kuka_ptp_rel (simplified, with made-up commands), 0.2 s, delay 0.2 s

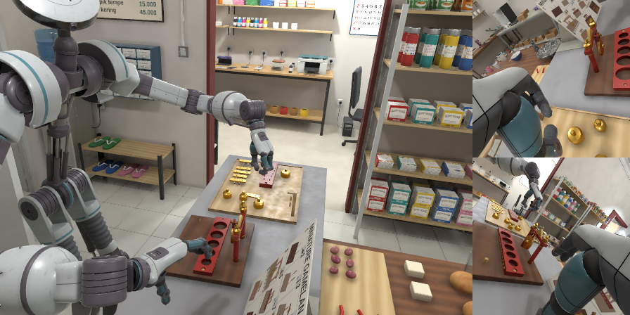R joints 22 50 -2 97 108 -66 -64, 620 -355 994, 22 44 -87, 37 79 49, 119, tips 21 -14 152, 30 130 154, 6 130 154. L joints 58 54 -47 105 73 -62 -7, 684 226 1015, 1 -3 -100, -69 72 -3, 7, tips 24 -37 132, 27 -74 134, 9 -54 91. Torso joints 544. Base. Camera 909 -969 1620, -24 88 -41, 96 28 4

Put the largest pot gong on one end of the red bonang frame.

L: PTP_REL {A1 -1.66, A2 1.95, A3 1.06, A4 -2.86, A5 0.22, A6 2.24, A7 -0.23}
L: GRIP(0.2)
L: SET_thumb({thumb_x 0.8, thumb_y -3.9, thumb_z -2.8})
L: SET_index({index_x 1.3, index_y 7.3, index_z -3.1})
L: SET_middle({middle_x 1.1, middle_y 0.0, middle_z -3.2})
